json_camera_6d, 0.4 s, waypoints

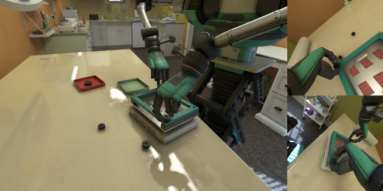R 75 -49 685, 0 88 47, 33 44 -83, 22, tips 14 27 125, 23 63 125, 6 64 125, -10 43 56, -22 42 51. L 70 58 486, -1 88 47, 87 -23 44, 20, tips 14 -30 124, 24 -64 125, 6 -67 125, -10 -42 56, -22 -42 51. Base. Camera 380, 1 -88 -47
{"right": {"position": [0.075, -0.049, 0.685], "rotation": [0.942, -0.156, 0.296, 0.335, 0.444, -0.831], "gripper": 0.022, "thumb": [0.014, 0.027, 0.125], "index": [0.023, 0.063, 0.125], "middle": [0.006, 0.064, 0.125], "ring": [-0.010, 0.043, 0.056], "little": [-0.022, 0.042, 0.051]}, "left": {"position": [0.070, 0.058, 0.486], "rotation": [-0.498, -0.414, 0.762, 0.867, -0.231, 0.441], "gripper": 0.020, "thumb": [0.014, -0.030, 0.124], "index": [0.024, -0.064, 0.125], "middle": [0.006, -0.067, 0.125], "ring": [-0.010, -0.042, 0.056], "little": [-0.022, -0.042, 0.051]}, "base": [0.000, 0.000, 0.000]}

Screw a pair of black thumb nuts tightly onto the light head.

{"right": {"position": [0.074, -0.050, 0.685], "rotation": [0.930, -0.171, 0.326, 0.368, 0.440, -0.819], "gripper": 0.037, "thumb": [0.015, 0.021, 0.124], "index": [0.023, 0.072, 0.125], "middle": [0.006, 0.072, 0.125], "ring": [-0.010, 0.041, 0.063], "little": [-0.021, 0.040, 0.057]}, "left": {"position": [0.069, 0.060, 0.483], "rotation": [-0.915, -0.192, 0.354, 0.402, -0.438, 0.804], "gripper": 0.036, "thumb": [0.015, -0.022, 0.124], "index": [0.024, -0.072, 0.125], "middle": [0.006, -0.072, 0.125], "ring": [-0.010, -0.040, 0.065], "little": [-0.021, -0.040, 0.057]}, "base": [0.000, 0.000, 0.000]}
